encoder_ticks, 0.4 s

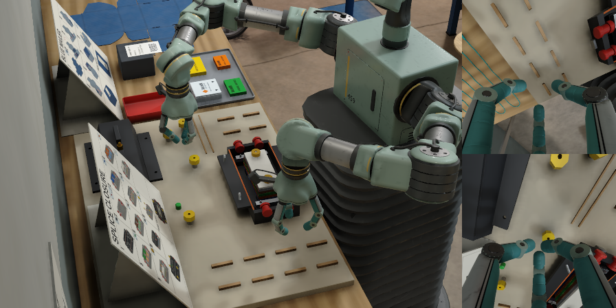R joints 100 41 -99 97 -115 105 38, 518 -223 120, -1 1 -100, -96 28 1, 9, tips 0 -15 144, 10 6 143, -10 6 143. L joints 118 49 -111 116 -104 100 -67, 430 239 170, 0 0 -100, -17 -98 0, 44, tips 0 30 147, 26 -15 147, -26 -15 147. Torso joints 315. Base. Camera 1017 1237 1291, -31 -71 -62, -91 42 -2
3191,2517,924,3151,736,3246,2483,9,0,-15,144,10,6,143,-10,6,143,3394,2603,785,3373,866,3182,1281,44,0,30,147,26,-15,147,-26,-15,147,315,0,0,2048

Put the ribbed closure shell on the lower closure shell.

3184,2440,873,2784,773,3233,2142,23,0,-20,147,17,10,147,-16,10,147,3394,2604,785,3374,867,3182,1281,44,0,30,147,26,-15,147,-25,-15,146,315,0,0,2048
